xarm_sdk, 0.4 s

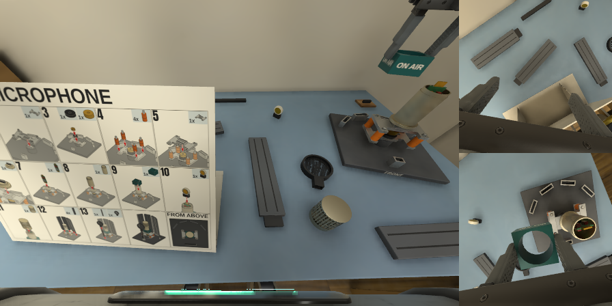R 488 -382 251, 11 -4 -99, -29 -96 1, 57. L 464 197 361, 18 -18 -97, -71 -70 0, 110. Base. Head 0 50. Camera 117 0 362, 64 0 -77, 0 -100 0
right.set_servo_cartesian([487.9, -381.8, 250.6, 179.7, -6.9, -16.6])
right.set_gripper_position(441)
left.set_servo_cartesian([464.0, 196.9, 360.7, -179.8, -15.0, -45.3])
left.set_gripper_position(850)
base.move(0.0, 0.0, 0.0)
head.move(0.0, 49.9)

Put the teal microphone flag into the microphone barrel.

right.set_servo_cartesian([459.3, -461.1, 259.3, 179.9, -5.3, -14.4])
right.set_gripper_position(403)
left.set_servo_cartesian([464.0, 196.8, 360.8, -179.8, -15.0, -45.3])
